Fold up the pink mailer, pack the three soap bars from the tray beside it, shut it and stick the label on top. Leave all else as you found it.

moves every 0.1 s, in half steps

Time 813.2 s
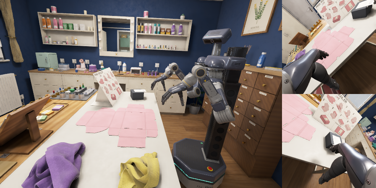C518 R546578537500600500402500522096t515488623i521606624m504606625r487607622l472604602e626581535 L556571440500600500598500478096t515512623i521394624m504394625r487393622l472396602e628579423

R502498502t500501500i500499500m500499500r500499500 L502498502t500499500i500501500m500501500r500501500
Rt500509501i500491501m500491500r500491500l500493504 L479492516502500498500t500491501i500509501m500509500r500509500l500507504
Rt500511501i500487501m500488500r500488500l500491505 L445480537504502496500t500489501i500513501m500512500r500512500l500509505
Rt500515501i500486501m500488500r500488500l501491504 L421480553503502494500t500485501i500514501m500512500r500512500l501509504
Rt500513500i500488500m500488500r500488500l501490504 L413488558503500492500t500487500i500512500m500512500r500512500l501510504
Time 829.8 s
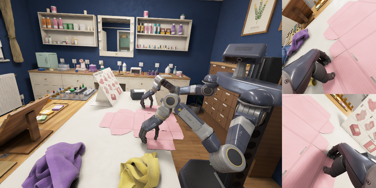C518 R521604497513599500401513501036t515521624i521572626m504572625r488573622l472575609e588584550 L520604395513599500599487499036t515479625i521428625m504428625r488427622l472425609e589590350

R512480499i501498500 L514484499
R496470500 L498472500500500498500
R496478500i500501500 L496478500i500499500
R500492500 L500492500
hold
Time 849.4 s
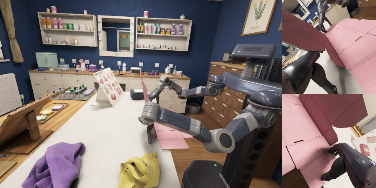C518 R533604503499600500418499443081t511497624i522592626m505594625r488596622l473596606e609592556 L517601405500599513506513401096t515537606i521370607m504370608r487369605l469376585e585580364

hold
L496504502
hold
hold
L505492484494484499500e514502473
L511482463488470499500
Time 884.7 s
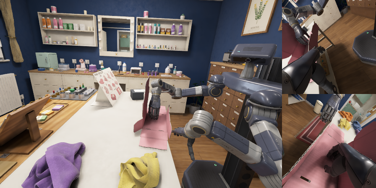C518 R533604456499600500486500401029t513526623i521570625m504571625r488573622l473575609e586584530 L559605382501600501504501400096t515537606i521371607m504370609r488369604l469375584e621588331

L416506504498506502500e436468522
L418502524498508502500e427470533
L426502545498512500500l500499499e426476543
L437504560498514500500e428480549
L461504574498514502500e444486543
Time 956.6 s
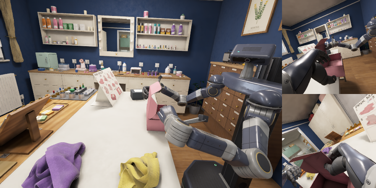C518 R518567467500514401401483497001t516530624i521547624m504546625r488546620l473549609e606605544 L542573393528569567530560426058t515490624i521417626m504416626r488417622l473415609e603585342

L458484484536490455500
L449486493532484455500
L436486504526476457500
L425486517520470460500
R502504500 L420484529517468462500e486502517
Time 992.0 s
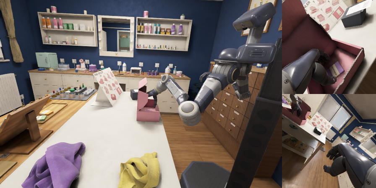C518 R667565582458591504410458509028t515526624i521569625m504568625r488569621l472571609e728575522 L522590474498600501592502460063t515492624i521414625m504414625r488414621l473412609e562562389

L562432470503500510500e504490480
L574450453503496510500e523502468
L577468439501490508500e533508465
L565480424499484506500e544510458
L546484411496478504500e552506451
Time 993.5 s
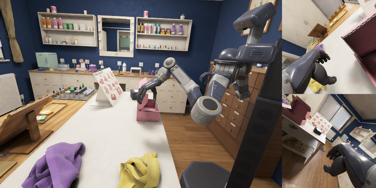C518 R667565582458591504410458509028t515526624i521569625m504568625r488569621l472571609e728575522 L513563423497599486599505514063t515492624i521414625m504414625r488414621l473412609e567548370

L406494458487468491500e446456529
L410500462487470491500
L446500477491482495500
L483500492
hold
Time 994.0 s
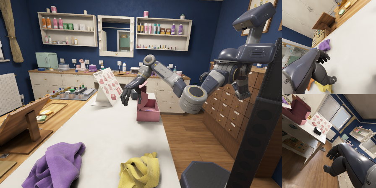C518 R666565582458591504410458509028t515526624i521569625m504568625r488569621l472571609e728575522 L493562414509597478593499536063t515492624i521414625m504414625r488414621l473412609e558540376

hold
hold
hold
hold
L500500500
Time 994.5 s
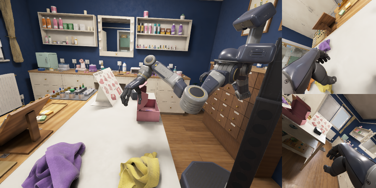C518 R667565582458591504410458509028t515526624i521569625m504568625r488569621l472571609e728575522 L494562414509597477593500536063t515492624i521414625m504414625r488414621l473412609e558541376

hold
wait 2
B502501500
B507504500
B515509500
B523514500
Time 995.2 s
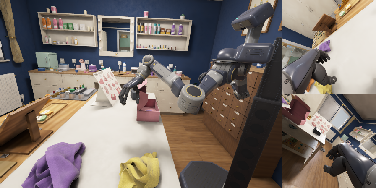C518 R663565583458590504410457509028t515526624i521569625m504568625r488569621l472571609e725575523 L489562415508597477593500536063t515492624i521414625m504414625r488414621l473412609e554541377

B530519500
B537523500
L498502498 B543527500
B548530501
B552532501
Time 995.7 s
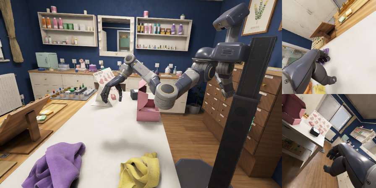C518 R636565589458591504410458509028t515526624i521569625m504568625r488569621l472571609e701575529 L463562421509597477593500536063t515492624i521414625m504414625r488414621l473412609e530541383

B555534500
B557536500
B559537500
B559537501
B558536501
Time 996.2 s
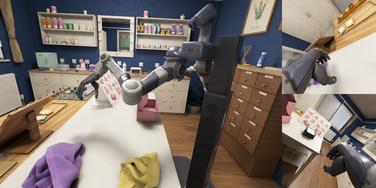C518 R599565598458591504410458509028t515526624i521569625m504568625r488569621l472571609e665575538 L426563430509597477593500536063t515492624i521414625m504414625r488414621l473412609e495541391

B556534500
B553532500
B548530500
B543527500
B538524500
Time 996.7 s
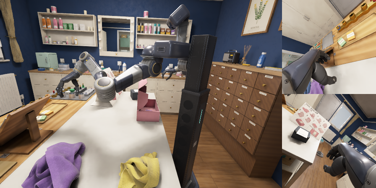C518 R571565605458591504410458509028t515526624i521569625m504568625r488569621l472571609e633575545 L398563437509597477593500536063t515492624i521414625m504414625r488414621l473412609e463541398

B531520501
B524515501
B517510500
B509505500
hold
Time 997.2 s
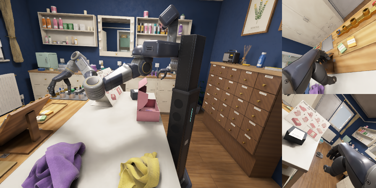C518 R557565608458591504410458508028t515526624i521569625m504568625r488569621l472571609e619575549 L385563439509597477593500536063t515492624i521414625m504414625r488414621l473412609e450541401

hold
hold
hold
hold
hold
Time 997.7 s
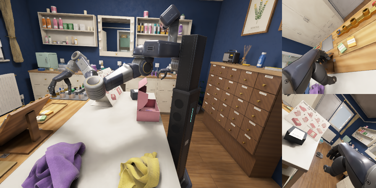C518 R558565608458591504410458508028t515526624i521569625m504568625r488569621l472571609e620575549 L385563440509597477593500536063t515492624i521414625m504414625r488414621l473412609e450541402

hold
L504498498
hold
hold
L468520497t500508500i500492500m500492500r500492500l499493497
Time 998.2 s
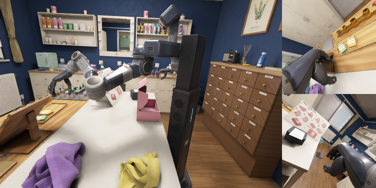C518 R558565608458591504410458508028t515526624i521569625m504568625r488569621l472571609e619575549 L385563439509597478593500536063t515493624i521414625m504414625r488414622l473412609e450541402

L435540494t500514500i500489500m500485500r500487500l499489496
L423550491i500489500m500487500r500488500l499489496
L425552489i500492500r500492500
L427552489
L425550489e479496532
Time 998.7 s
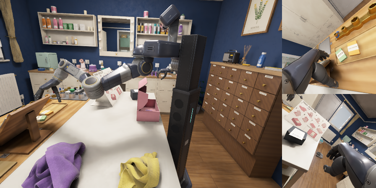C518 R558565608458591504410458508028t515526624i521569625m504568625r488569621l472571609e619575549 L364577437510597478593499536092t514506624i521399625m504400625r487399622l472401605e445543409

L423548493500502504500
L423548495500504504500
L429556496500504502500
L440556498500504502500
L466534499500504502500
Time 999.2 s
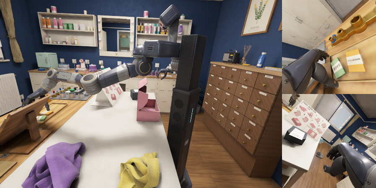C518 R558565608458591504410458508028t515526624i521569625m504568625r488569621l472571609e619575549 L345592436509597477594499533092t515506624i521399625m504400625r487399622l472401605e438542422

L490510499
hold
hold
hold
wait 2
L502496498
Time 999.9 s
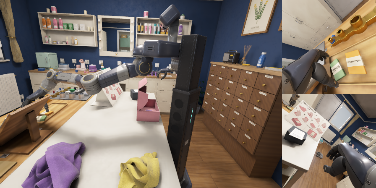C518 R558565608458591504410458508028t515526624i521569625m504568625r488569621l472571609e619575549 L345592436508597477594500533092t515506624i521399625m504400625r487399622l472401605e438542423

hold
hold
hold
L501520506t501498500i500501500m500501500r500503500l500501500
L501540508t501492502i500504501m500502500
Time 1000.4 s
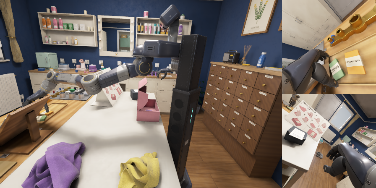C518 R558565608458591504410458508028t515526624i521569625m504568625r488569621l472571609e619575549 L345595437508597478594500533090t515505625i521400626m504400625r487400622l472403606e438542424

L501540506t500498500i500501500m500501500
L500528502t500492501i500504501m500503500
L500522500t500502500i500499500m500501500
L500520496t500494501i500503501m500503500
L498512498t500502499i500498499m500501500
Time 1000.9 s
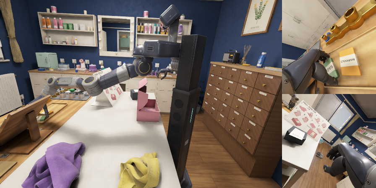C518 R558565608458591504410458508028t515526624i521569625m504568625r488569621l472571609e619575549 L344602437508597477594500533081t515499626i521403626m504403625r487402622l473406607e438545427

Lt500494500i500502500m500502500
L502498500t500490500i500505500m500503500
Lt500505499i500500499m500499500
hold
Lt500504499m500501500r500504500l499502501
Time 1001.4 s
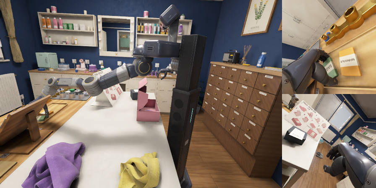C518 R558565608458591504410458508028t515526624i521569625m504568625r488569621l472571609e619575549 L344603437508597477594500533083t515502625i521403625m504403625r487402622l473406607e438545427

Lt500492500i500503501m500504500r500507500
Lt500484501i500507502m500506500
Lt500497500i500505500m500505500r500505500l500504501
Lt500502500i500499500m500501500r500502500l500501500
Lt500495500i500502500m500502500
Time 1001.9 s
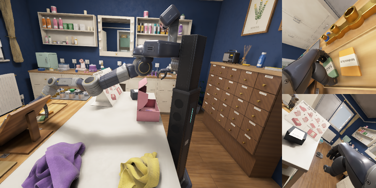C518 R558565608458591504410458508028t515526624i521569625m504568625r488569621l472571609e619575549 L344603437508597477594500533077t515498625i521406626m504407625r488410622l472410609e438545427

Lt501485500i500504501m500503500
Lt501482500i500508501m500504500
Lm500506500r500501500
Li499509501l500501501
L502494500
L502476500
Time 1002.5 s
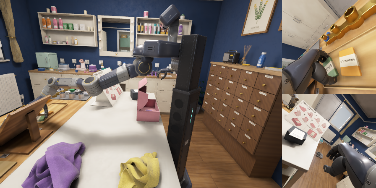C518 R558565608458591504410458508028t515526624i521569625m504568625r488569621l472571609e619575549 L344602437508597477594500533073t516494625i521406626m504406625r488410622l472409609e438545427

L504450500e495478486
L516424501e497472472
L530406499e504474461
L546406502t499485499e510478455
L560414502
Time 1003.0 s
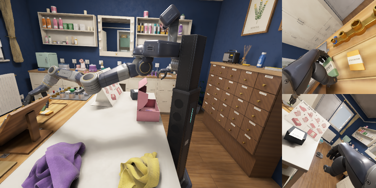C518 R558565608458591504410458508028t515526624i521569625m504568625r488569621l472571609e619575549 L349583437507597477594500533073t516494625i521406626m504406625r488411622l472409609e439540418

L577426503
L587434504
L593444506500498498500
L597452505
L599460507e527502463
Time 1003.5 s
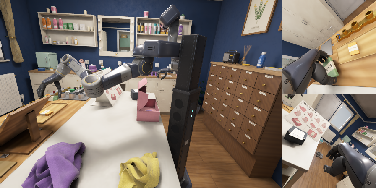C518 R558565608458591504410458508028t515526624i521569625m504568625r488569621l472571609e619575549 L372566439507597477594501533073t515494625i521406626m504406625r488411622l472409609e447540405

L595468505e525500468
L560482502
L522494500
L504500502
hold
